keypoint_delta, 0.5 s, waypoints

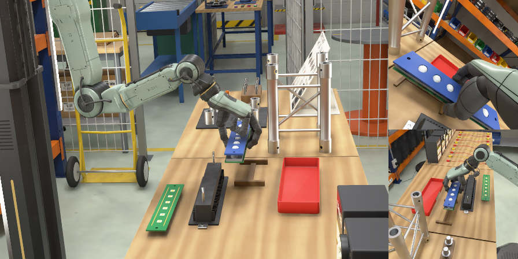R 95 609 1806, 2 100 0, 99 -2 -15, 46, tips 19 24 149, 30 89 150, 8 89 150, -13 51 67. Camera 736, -2 30 95, 100 6 0

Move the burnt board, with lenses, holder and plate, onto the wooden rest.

R539530550516500497488500503t502527494i499487498m500487496r500500500
